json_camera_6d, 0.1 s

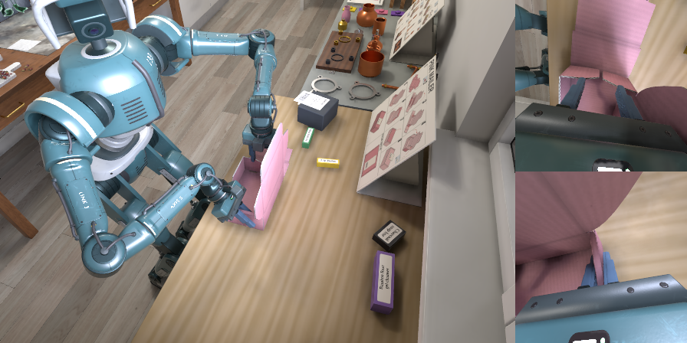R -17 145 996, 64 65 41, -33 72 -61, 9. L 18 -39 1098, 5 67 74, 95 21 -25, 56. Base. Camera 862, -5 -67 -74
{"right": {"position": [-0.017, 0.145, 0.996], "rotation": [0.690, -0.262, -0.674, -0.329, 0.717, -0.615], "gripper": 0.009}, "left": {"position": [0.018, -0.039, 1.098], "rotation": [0.319, -0.711, 0.626, 0.947, 0.206, -0.249], "gripper": 0.056}, "base": [0.000, 0.000, 0.000]}

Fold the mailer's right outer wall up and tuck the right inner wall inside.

{"right": {"position": [-0.018, 0.150, 1.001], "rotation": [0.691, -0.264, -0.673, -0.324, 0.719, -0.615], "gripper": 0.006}, "left": {"position": [0.019, -0.038, 1.099], "rotation": [0.319, -0.711, 0.626, 0.946, 0.207, -0.248], "gripper": 0.056}, "base": [0.000, 0.000, 0.000]}
